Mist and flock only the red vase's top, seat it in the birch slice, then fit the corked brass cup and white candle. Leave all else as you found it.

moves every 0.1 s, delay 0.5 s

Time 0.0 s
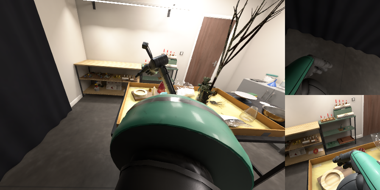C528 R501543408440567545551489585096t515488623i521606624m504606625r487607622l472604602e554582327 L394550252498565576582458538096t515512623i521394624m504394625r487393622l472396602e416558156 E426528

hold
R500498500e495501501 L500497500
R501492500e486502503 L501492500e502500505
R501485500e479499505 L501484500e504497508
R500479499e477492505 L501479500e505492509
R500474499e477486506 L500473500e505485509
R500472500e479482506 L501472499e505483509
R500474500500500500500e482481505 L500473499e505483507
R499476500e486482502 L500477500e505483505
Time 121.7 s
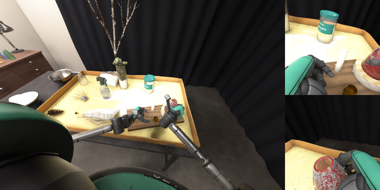C544 R549625353491564576599499512068t516505624i521587625m504590625r487588622l472584609e572599242 L507628336575566508511500401034t515487624i515420626m506456575r490460566l479461560e398585270 E520544

hold
hold
hold
hold
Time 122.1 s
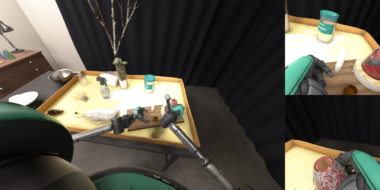C544 R549625353491564576599500512068t516505624i521587625m504590625r487588622l472584609e572599242 L507628336575566508511500401034t515487624i515420626m506456575r490460566l479461560e398585271 E520544

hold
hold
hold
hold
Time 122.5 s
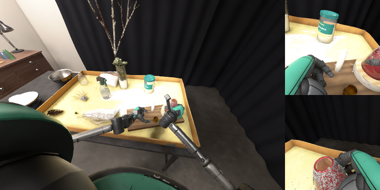C544 R549625353491564576599500512068t516505624i521587625m504590625r487588622l472584609e572599242 L507628336575566508511500401034t515487624i515420626m506456575r490460566l479461560e398585270 E520544

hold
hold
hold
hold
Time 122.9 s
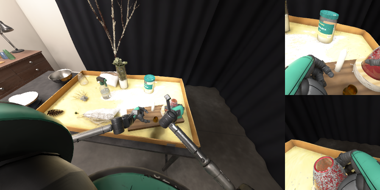C544 R549625353491564576599500512068t516505624i521587625m504590625r487588622l472584609e572599242 L507628336575566508511500401034t515487624i515420626m506456575r490460566l479461560e398585270 E520544

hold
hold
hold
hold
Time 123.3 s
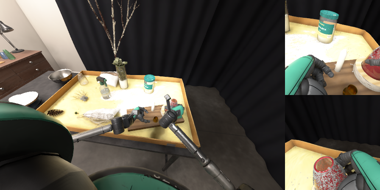C544 R549625353491564576599500512068t516505624i521587625m504590625r487588622l472584609e572599242 L507628336575566508511500401034t515487624i515420626m506456575r490460566l479461560e398585270 E520544

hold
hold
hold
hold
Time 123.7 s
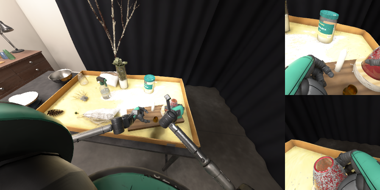C544 R549625353491564576599500512068t516505624i521587625m504590625r487588622l472584609e572599242 L507628336575566508511500401034t515487624i515420626m506456575r490460566l479461560e398585270 E520544

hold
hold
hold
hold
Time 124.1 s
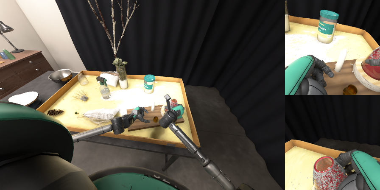C544 R549625353491564576599500512068t516505624i521587625m504590625r487588622l472584609e572599242 L507628336575566508511500401034t515487624i515420626m506456575r490460566l479461560e398585270 E520544

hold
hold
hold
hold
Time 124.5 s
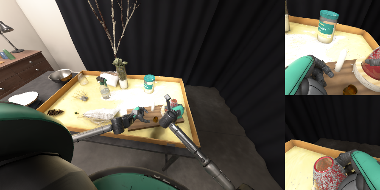C544 R549625353491564576599500512068t516505624i521587625m504590625r487588622l472584609e572599242 L507628336575566508511500401034t515487624i515420626m506456575r490460566l479461560e398585270 E520544

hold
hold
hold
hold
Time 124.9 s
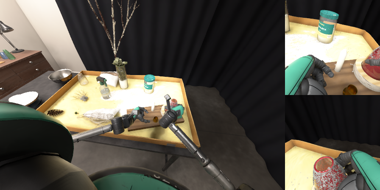C544 R549625353491564576599500512068t516505624i521587625m504590625r487588622l472584609e572599242 L507628336575566508511500401034t515487624i515420626m506456575r490460566l479461560e398585270 E520544

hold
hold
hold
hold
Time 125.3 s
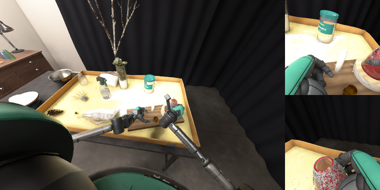C544 R549625353491564576599500512068t516505624i521587625m504590625r487588622l472584609e572599242 L507628336575566508511500401034t515487624i515420626m506456575r490460566l479461560e398585270 E520544

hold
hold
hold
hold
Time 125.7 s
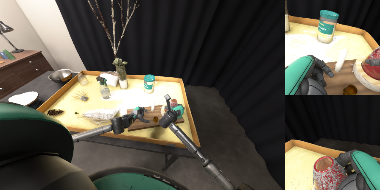C544 R549625353491564576599500512068t516505624i521587625m504590625r487588622l472584609e572599242 L507628336575566508511500401034t515487624i515420626m506456575r490460566l479461560e398585270 E520544

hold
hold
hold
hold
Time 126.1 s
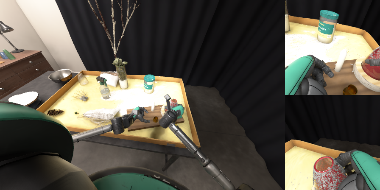C544 R549625353491564576599500512068t516505624i521587625m504590625r487588622l472584609e572599242 L507628336575566508511500401034t515487624i515420626m506456575r490460566l479461560e398585270 E520544

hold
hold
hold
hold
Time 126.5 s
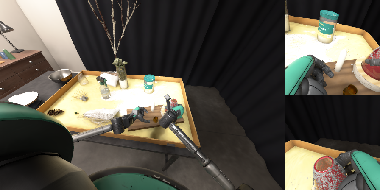C544 R549625353491564576599500512068t516505624i521587625m504590625r487588622l472584609e572599242 L507628336575566508511500401034t515487624i515420626m506456575r490460566l479461560e398585270 E520544

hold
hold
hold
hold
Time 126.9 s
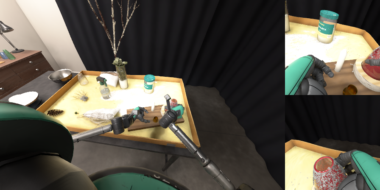C544 R549625353491564576599500512068t516505624i521587625m504590625r487588622l472584609e572599242 L507628336575566508511500401034t515487624i515420626m506456575r490460566l479461560e398585270 E520544

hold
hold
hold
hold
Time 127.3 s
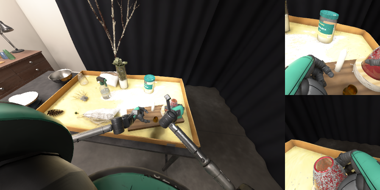C544 R549625353491564576599500512068t516505624i521587625m504590625r487588622l472584609e572599242 L507628336575566508511500401034t515487624i515420626m506456575r490460566l479461560e398585270 E520544

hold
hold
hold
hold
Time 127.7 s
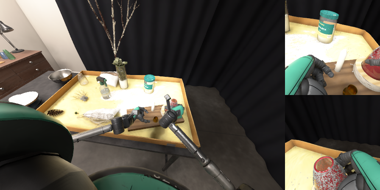C544 R549625353491564576599500512068t516505624i521587625m504590625r487588622l472584609e572599242 L507628336575566508511500401034t515487624i515420626m506456575r490460566l479461560e398585270 E520544

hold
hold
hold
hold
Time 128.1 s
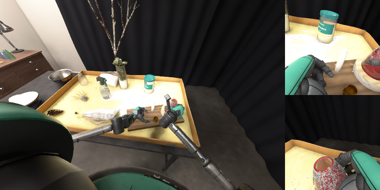C544 R549625353491564576599500512068t516505624i521587625m504590625r487588622l472584609e572599242 L507628336575566508511500401034t515487624i515420626m506456575r490460566l479461560e398585270 E520544

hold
Rt501521499i499489500m500493500 L508506500
R500500500t500509500i500495500m500497500r500499500 L517512500
Rt500499500i500501500m500501500r500501500 L524516501
